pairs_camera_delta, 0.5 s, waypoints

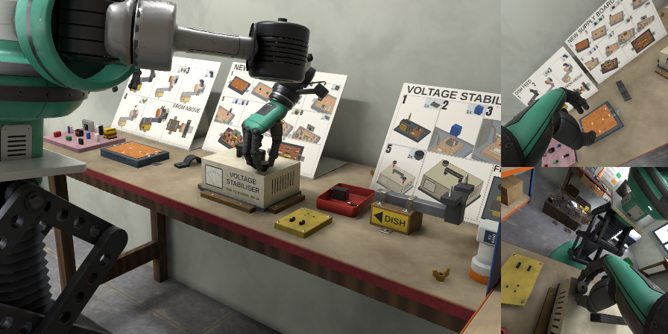R 29 -10 1167, -1 95 32, -82 17 -54, 21, tips 14 27 125, 24 63 126, 7 62 126, -10 40 66, -21 39 59. L -346 -223 1409, -2 95 31, -64 23 -73, 43, tips 15 -18 124, 24 -76 126, 6 -76 125, -10 -40 66, -22 -39 60. Base. Camera 1192, 1 -95 -32

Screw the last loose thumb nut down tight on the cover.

R: position x=+0 y=+1 z=+0 rotation rx=-0.8 ry=+53.9 rz=+18.3 grip=-17 thumb thumb_x=+2 thumb_y=+17 thumb_z=-5 index index_x=-1 index_y=-6 index_z=-2 middle middle_x=-1 middle_y=-9 middle_z=-4 ring ring_x=+0 ring_y=+0 ring_z=-3 little little_x=+1 little_y=+1 little_z=-3 | L: position x=+0 y=+0 z=+0 grip=-1 thumb thumb_x=+0 thumb_y=-1 thumb_z=+0 index index_x=+0 index_y=+0 index_z=+0 middle middle_x=+0 middle_y=+0 middle_z=+0 ring ring_x=+0 ring_y=+0 ring_z=+0 little little_x=+0 little_y=+0 little_z=-1 | base forward=+0 left=+0 turn_left=+0.0
